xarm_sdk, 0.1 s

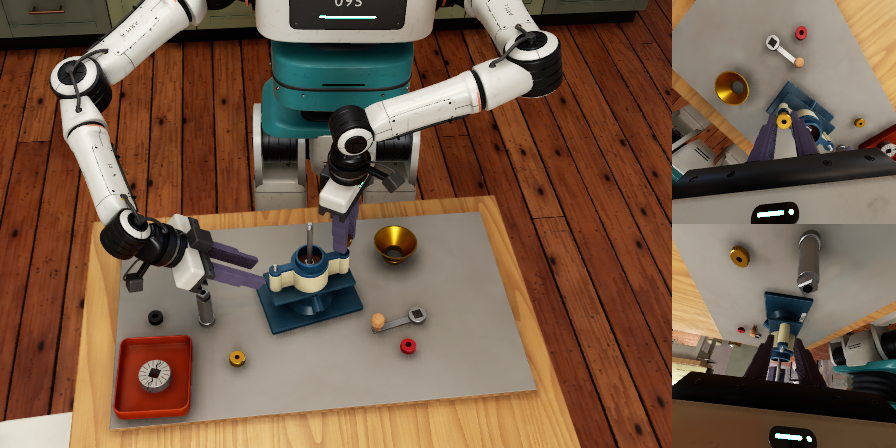R 476 -171 140, -22 72 -66, -96 -30 0, 36. L 426 -9 169, 0 0 -100, 89 -45 0, 26. Base. Camera 1342 -95 1254, -66 5 -75, 4 100 3
right.set_servo_cartesian([475.7, -171.4, 140.2, -179.7, 48.6, -72.5])
right.set_gripper_position(241)
left.set_servo_cartesian([425.9, -8.5, 169.0, 179.9, 0.0, 63.1])
left.set_gripper_position(172)
base.move(0.0, 0.0, 0.0)

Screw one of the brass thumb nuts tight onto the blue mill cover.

left.set_servo_cartesian([426.2, -7.6, 168.0, 180.4, 0.1, 75.6])
left.set_gripper_position(5)
